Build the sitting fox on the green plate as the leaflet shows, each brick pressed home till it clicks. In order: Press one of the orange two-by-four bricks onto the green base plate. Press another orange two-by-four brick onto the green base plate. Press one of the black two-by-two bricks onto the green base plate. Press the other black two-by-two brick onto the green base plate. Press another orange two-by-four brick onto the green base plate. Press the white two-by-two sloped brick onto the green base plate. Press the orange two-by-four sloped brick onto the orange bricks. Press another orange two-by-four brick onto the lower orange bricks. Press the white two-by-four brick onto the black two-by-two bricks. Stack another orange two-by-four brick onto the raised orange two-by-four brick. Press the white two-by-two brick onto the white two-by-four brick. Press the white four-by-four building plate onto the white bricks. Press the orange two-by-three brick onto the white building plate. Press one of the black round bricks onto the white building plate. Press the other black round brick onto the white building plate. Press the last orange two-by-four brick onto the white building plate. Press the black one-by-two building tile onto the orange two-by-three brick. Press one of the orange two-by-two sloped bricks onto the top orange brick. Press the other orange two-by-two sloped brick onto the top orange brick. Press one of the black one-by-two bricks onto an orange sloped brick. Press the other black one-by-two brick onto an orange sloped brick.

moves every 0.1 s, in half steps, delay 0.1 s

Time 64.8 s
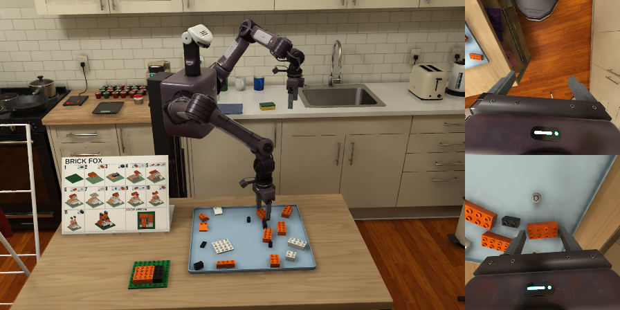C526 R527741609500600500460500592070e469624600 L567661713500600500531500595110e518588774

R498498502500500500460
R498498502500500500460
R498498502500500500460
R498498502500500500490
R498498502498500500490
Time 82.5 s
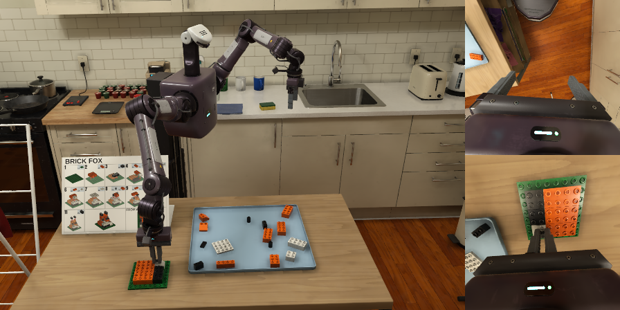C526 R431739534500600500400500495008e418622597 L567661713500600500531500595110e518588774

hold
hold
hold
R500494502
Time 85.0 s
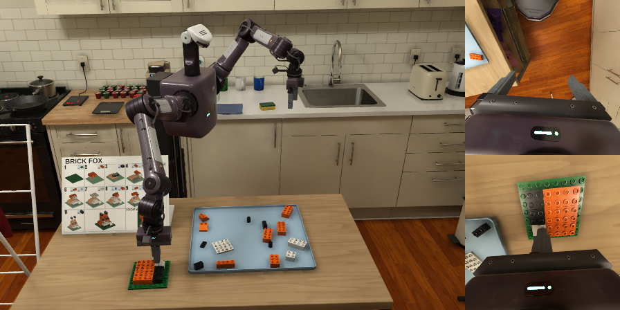C526 R432739534500600499400500495000e418623597 L567661714500600500531500595110e519588774

R500516504
hold
hold
hold
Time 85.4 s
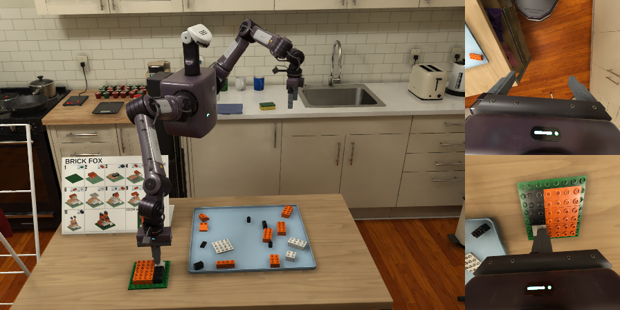C526 R432739534500600499400500495000e419623597 L567661714500600500531500595110e519588774

R500504504
R500490504500502500500
R502478504500508500500
R506466506500516500523
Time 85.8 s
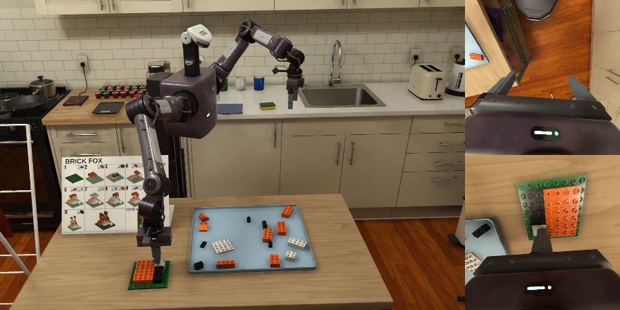C526 R432738534499600500400499498000e418622597 L567661713500600500531500595110e518588774

R520462508498526500500
R536464506498534500500
R546476504500538500500
R550488502500538498500
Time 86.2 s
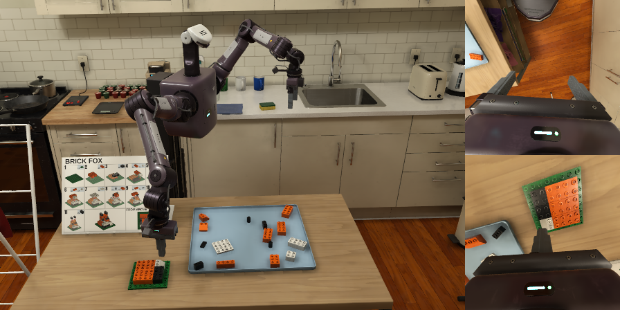C526 R439731535499600499402500521009e418620598 L567661714500600500531500595110e518588774

R552494504500538498500
R552496504500538500500
R552496506500538500500
R552496506500538500500
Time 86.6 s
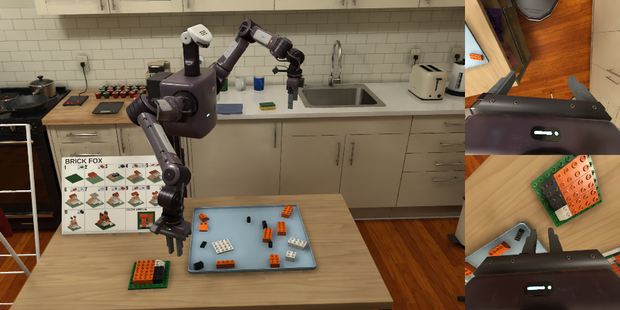C526 R450731535500600499411500545023e419623597 L567661713500600500531500595110e518588774

R554494505500538500500
R552496506500538500500
R552496504500538500500e530524488
R552496506500538498500
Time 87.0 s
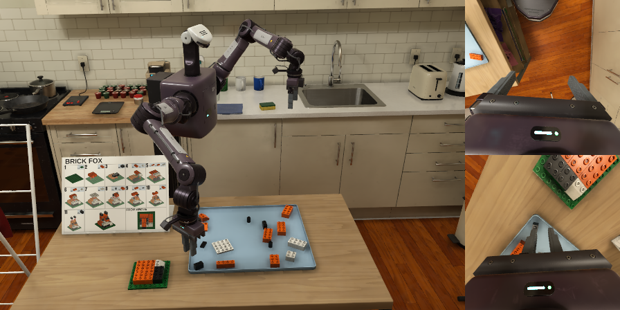C526 R463730535499600500431500572023e425630593 L567661713500600500531500595110e518588774

R552496506500536498500
R554496505498536500500
R554496505498538500500
R554496505500538498500
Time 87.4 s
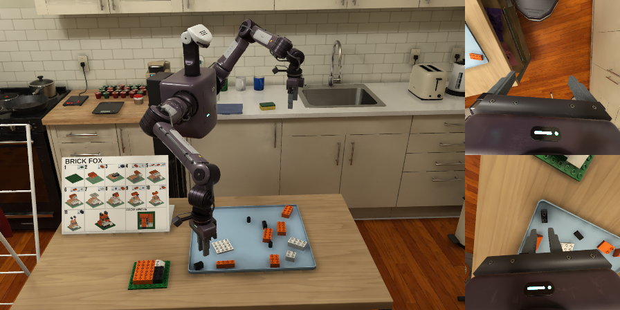C526 R475730535499600499454500589023e433631592 L567661713500600500531500595110e518588774

R554500505500538498500
R554504505500538498500
R548512506500536500500
R540518504500534500500
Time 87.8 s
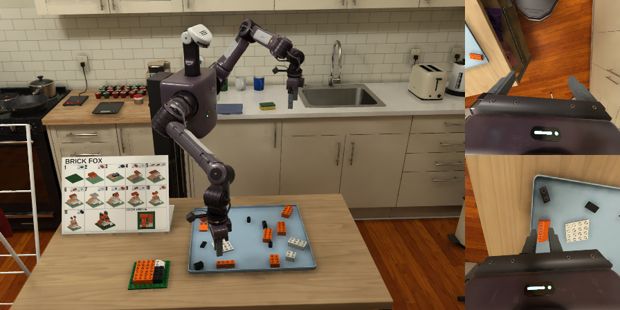C526 R487732536499600500481500598023e444632591 L567661713500600500531500595110e518588774

R524524504500522498500
R506522504498510498500
R498512502
hold
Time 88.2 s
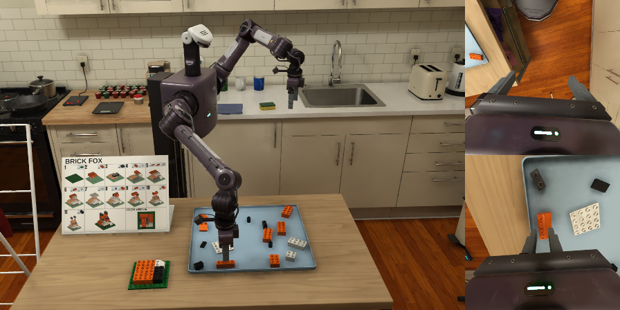C526 R490736536500600499492501600023e447634591 L567661713500600500531500595110e518588774

R498496504500500500500
R498496504
hold
hold
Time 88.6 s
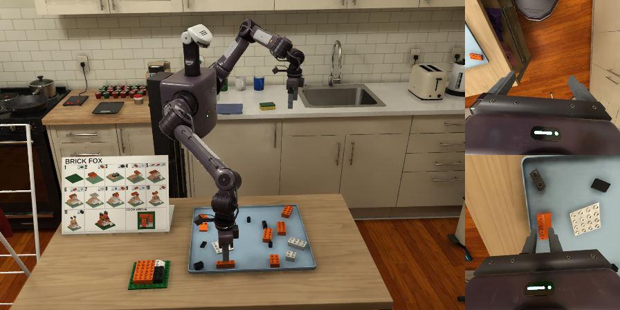C526 R490736536500600499492501600023e447634591 L567661713500600500531500595110e518588774

hold
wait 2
R498506502
R496514500
R498518500
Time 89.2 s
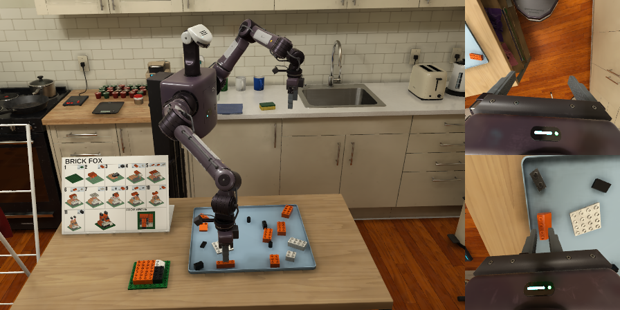C526 R490738535500600500492500600023e448635591 L567661713500600500531500595110e518588774

R498516502e518504502
Re514500502
hold
R498498504
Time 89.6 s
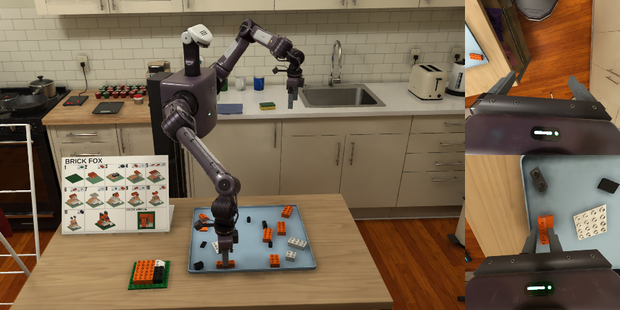C526 R490741535500600500492500600023e449635591 L567661713500600500531500595110e518588774

R498498504500500500477
hold
hold
hold
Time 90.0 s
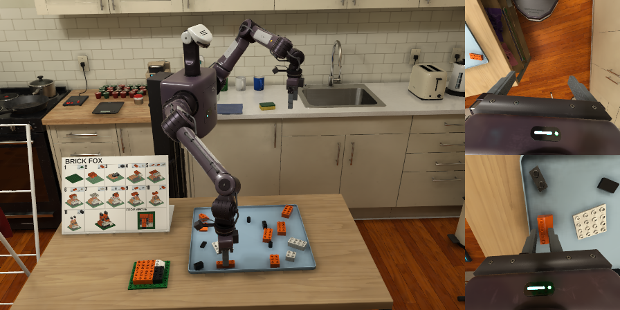C526 R490741535500600500492500600023e449635591 L567661713500600500531500595110e518588774

hold
hold
hold
hold
R498484502
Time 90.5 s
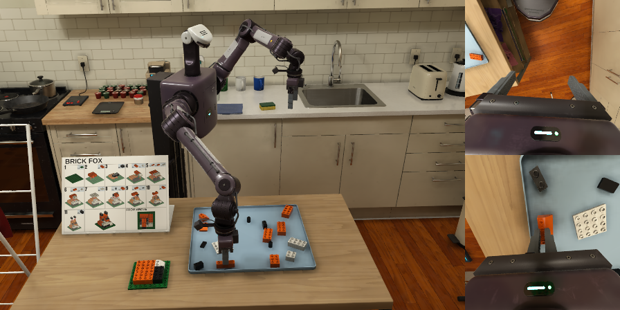C526 R490741535500600500492500600008e449635591 L567661713500600500531500595110e518588774

R496468502500498500500
R494450504500490500500
R488440502500482500500
R470444498500474500500
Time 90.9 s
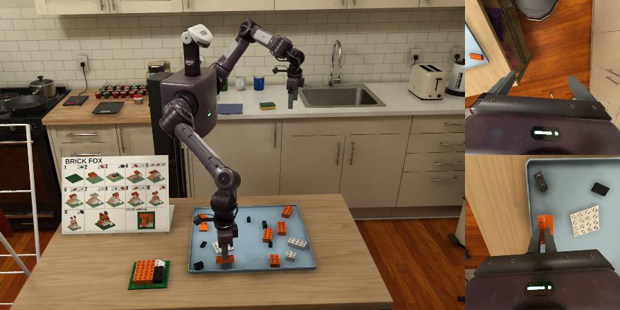C526 R489732535500600500485500599008e446631592 L567661713500600500531500595110e518588774

R450460494500466500500
R440476493500462500500
R434486491500462500500
R434492491500464500500
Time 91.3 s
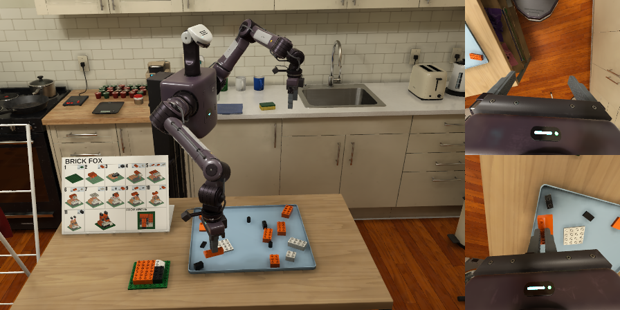C526 R477726533500600500458500591008e437628592 L567661713500600500531500595110e518588774

R434494491500464502500
R434494491498462502500
R434494493498462500500
R434494493500462500500e478490506
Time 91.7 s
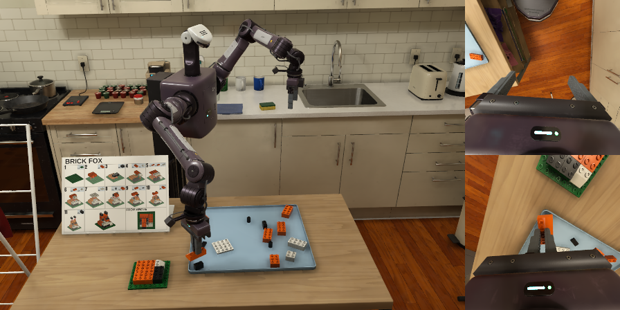C526 R463725530500600499435500576008e429627593 L567661713500600500531500595110e518588774

R432494493500462500500e486486506
R432494491500464502500
R434494491500464502500
R434494491498462500500
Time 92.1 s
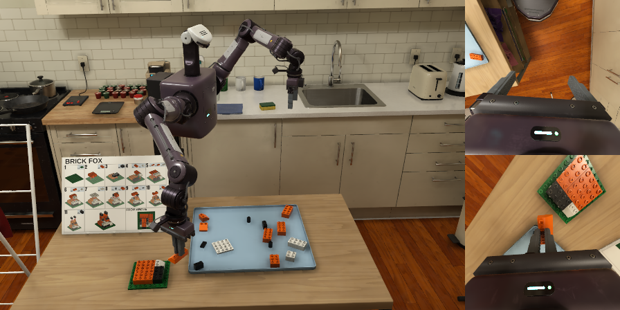C526 R449725527499600500416499554008e425624595 L567661713500600500531500595110e518588774

R434494493498462500500
R434496493500464500500
R434498493500464500500
R434500491500462500500
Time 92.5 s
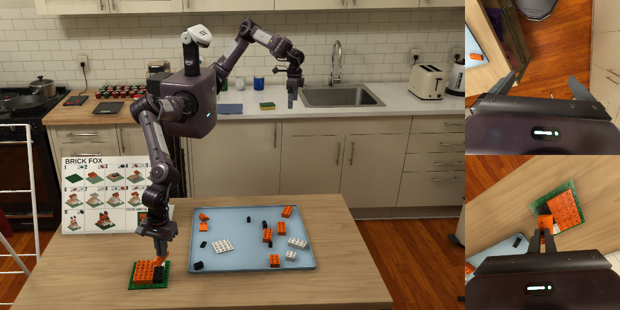C526 R437724525500600500405500532008e422622596 L567661713500600500531500595110e518588774

R436502491500462500500
R440512493500464502500
R446520495498466500500
R466524496498476500500
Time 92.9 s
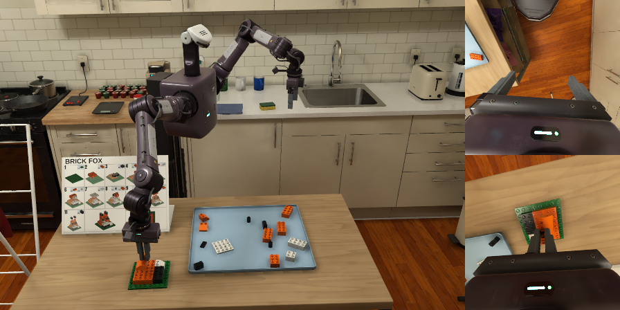C526 R422727522500600500400500500008e420623596 L567661713500600500531500595110e518588774

R486524500500488500500
R496520502
R498514504500498500500
R498506504
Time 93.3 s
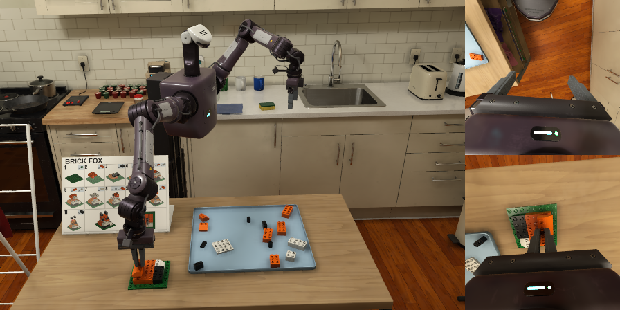C526 R420732522500600500400500494008e421627595 L567661713500600500531500595110e518588774

hold
hold
hold
R500498504
hold
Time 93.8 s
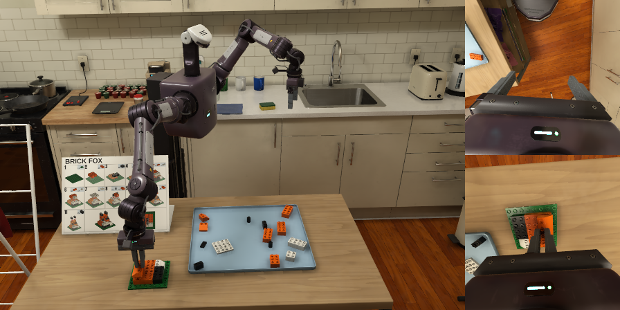C526 R420733522500600500400500494008e421627595 L567661713500600500531500595110e518588774

hold
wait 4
R498502504
R498506506
R498506506
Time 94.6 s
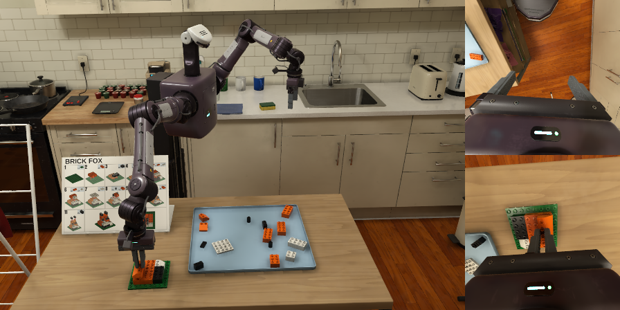C526 R420733522500600500400500494008e421627595 L567661713500600500531500595110e518588774

R498506504
R498506504
R498506504
R498510504
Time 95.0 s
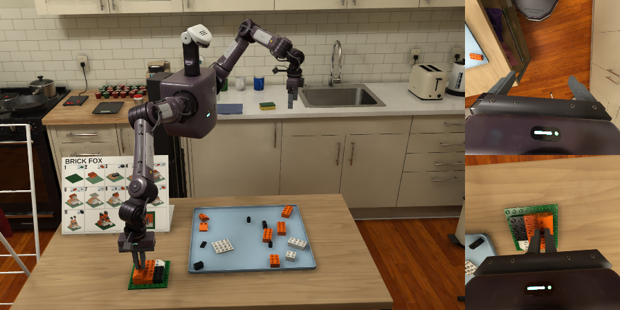C526 R420735522500600500400500494008e420628594 L567661713500600500531500595110e518588774

R498516504
R498520504
R498522502
R498524502
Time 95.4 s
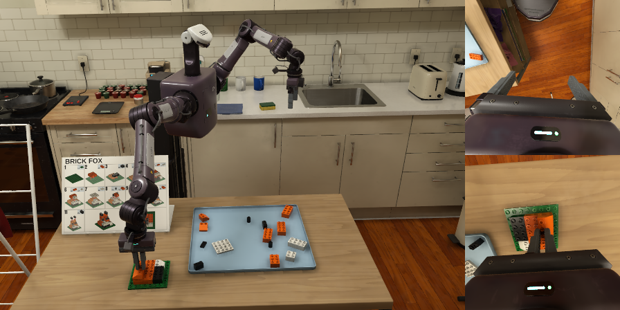C526 R420735522500600499400500494008e421629594 L567661714500600500531500595110e518588774

R498526504
R498530504
R496532504
hold
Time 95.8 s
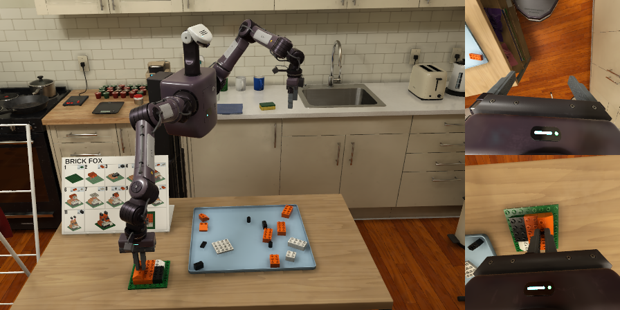C526 R420736522499600499400499494008e421630594 L567661714500600500531500595110e518588774

R498532504
hold
hold
R498514504
R498500504502502498521
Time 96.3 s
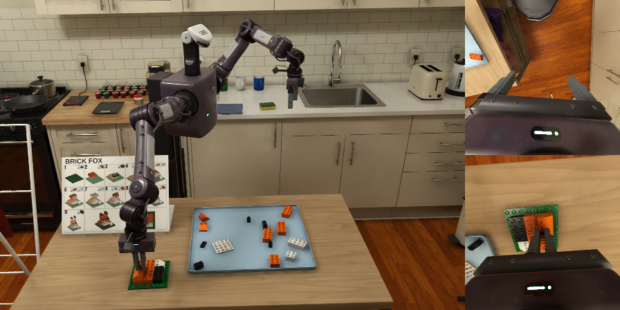C526 R420736522499600499400499494008e421630594 L567661714500600500531500595110e519588774

R498496504
R498496504500500500500
hold
hold
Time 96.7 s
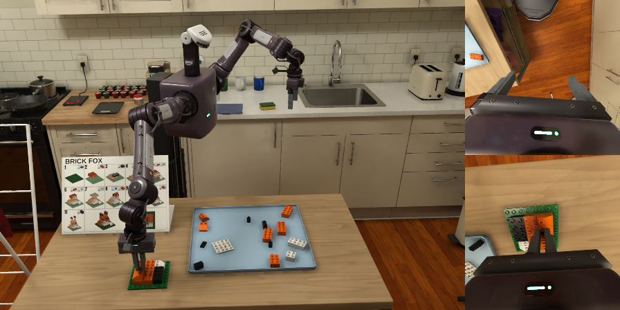C526 R420736522500600500400500495008e420629594 L567661713500600500531500595110e518588774

hold
hold
R496500502
R496504502
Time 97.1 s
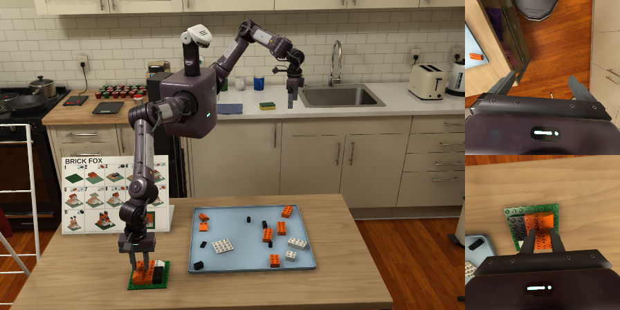C526 R420735522500600500400500495029e420629594 L567661713500600500531500595110e518588774

R496506504
R498506504
R498508504
R498510504
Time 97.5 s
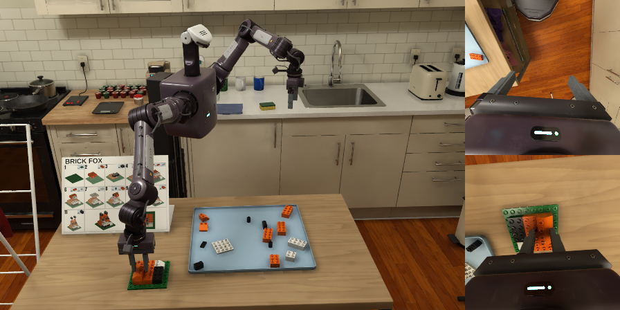C526 R420737522500600500400500495029e420630594 L567661713500600500531500595110e518588774

R500514504
R500516504
R500516506
R502514506
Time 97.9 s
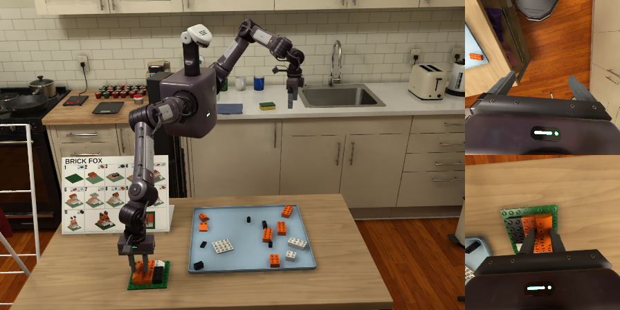C526 R419738522499600499400499495030e421631594 L567661714500600500531500595110e518588774

hold
hold
R504500506
R504486506
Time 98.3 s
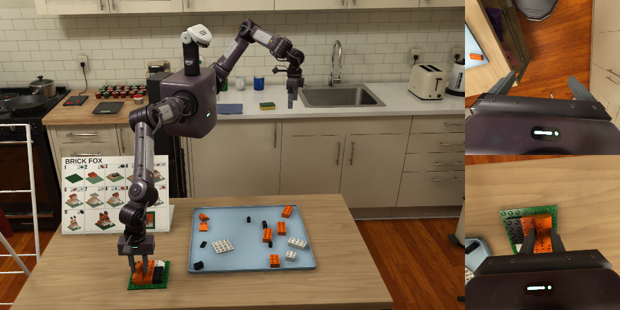C526 R419738522498600499400498495030e421631594 L567661713500600500531500595110e518588774

R500474504
R500464506500498498540
R512454514500490498540
R530448520500482500540
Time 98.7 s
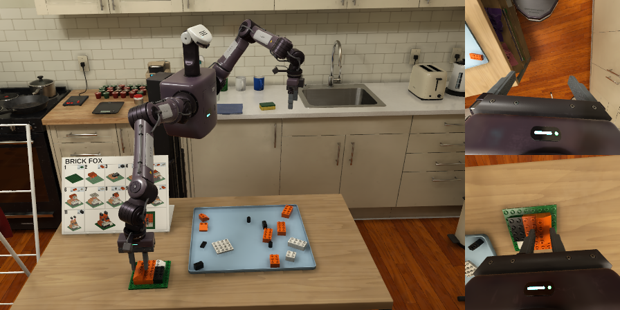C526 R420733522500600500400500493029e420625596 L567661713500600500531500595110e518588774

R556460531500476500540
R578480543500472500540
R590492547500470500533
R592496549500468500500
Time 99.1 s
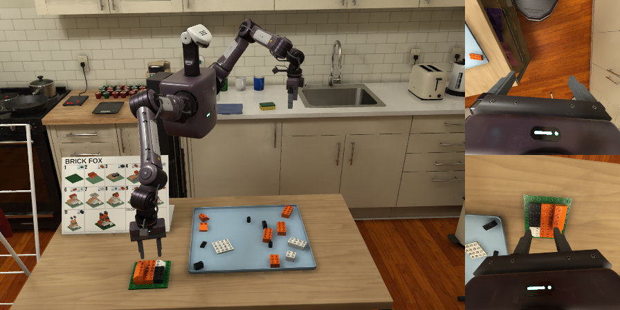C526 R432726528500600499403500478052e422617598 L567661713500600500531500595110e518588774

R590500549500468500500
R592500549500468500500
R592498549500470500500
R592498551500470500500
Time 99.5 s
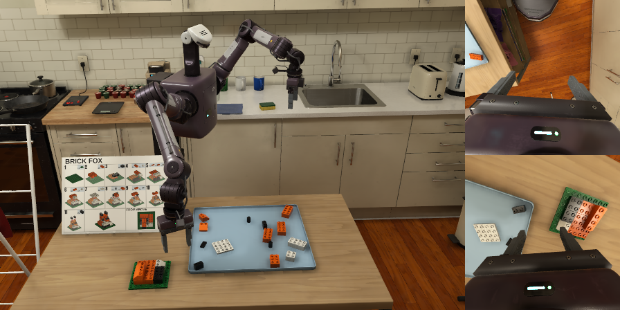C526 R455726539499600499412499452071e430611600 L567661713500600500531500595110e518588774

R592498549500468498500
R592500549502468498500
R592498549502468500500
R592498549500468500500
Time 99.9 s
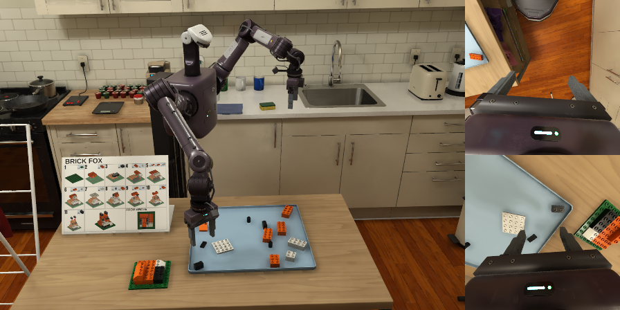C526 R473726548500600500424500435071e436610600 L567661713500600500531500595110e518588774

R594498549500468500500
R592500549500470500500
R592498549500470498500
R592498549500468498500
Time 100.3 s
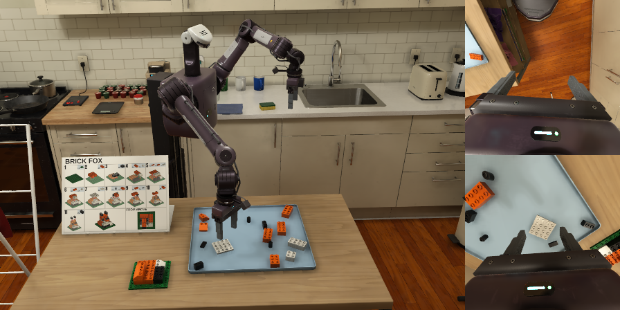C526 R494727558499600500442499418071e448609601 L567661713500600500531500595110e518588774

R590500549500468500500e560514507
R590502549500470500500e552528500
R584506545500472498500e550534498
R576512539500474498500e556528507
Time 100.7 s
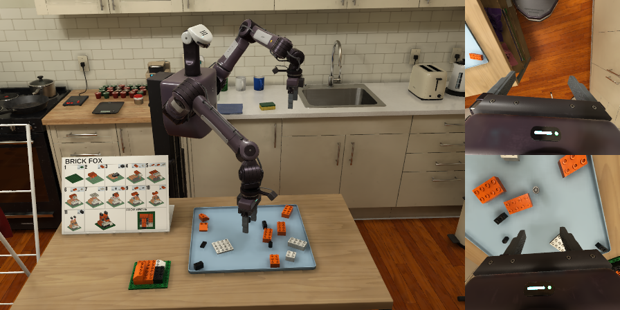C526 R517727570499600499466499406071e463613603 L567661713500600500531500595110e518588774

R560526531500476500500e560530511
R542536526500480500500e548536506
R522536516500488498500e528534498
R506526504500494498500e514528494
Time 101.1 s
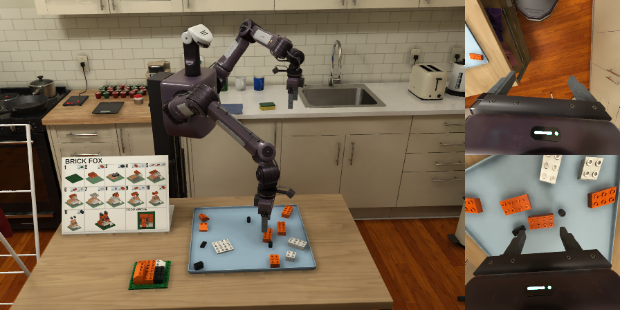C526 R529733576499600500481499402071e471618604 L567661713500600500531500595110e518588774

R496512500
R496502502
hold
hold
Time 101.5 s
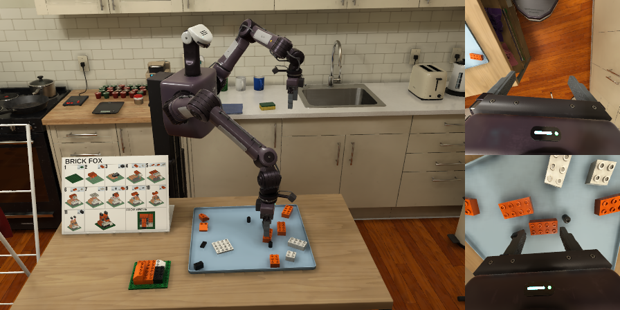C526 R529737576500600500483500401071e472621603 L567661713500600500531500595110e518588774

hold
hold
hold
hold
hold
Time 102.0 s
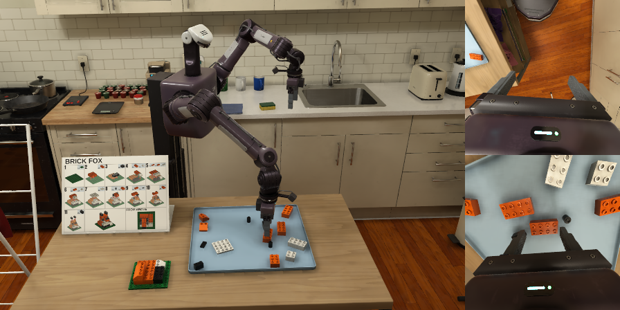C526 R530737576500600500483500401071e472621603 L567661713500600500531500595110e518588774

hold
hold
R498498502
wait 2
R498504500
R498512498
R498516498
R498514500
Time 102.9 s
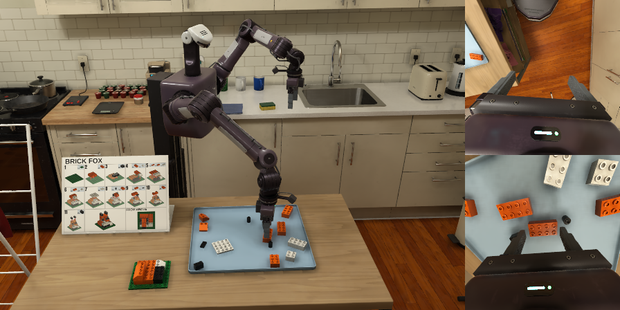C526 R529739575500600500483500401071e473623603 L567661713500600500531500595110e518588774

R498508502
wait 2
R498496502500500500460
R498498502500500500460
R498498502500500500460
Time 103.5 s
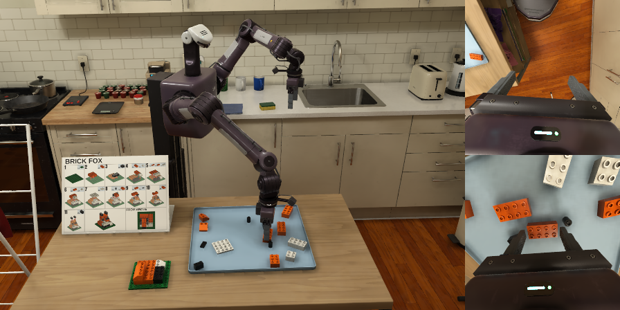C526 R529741575500600500483500401071e473624602 L567661713500600500531500595110e518588774

hold
R498496502498500500460
R498496502498500500490
R498498504500500500490
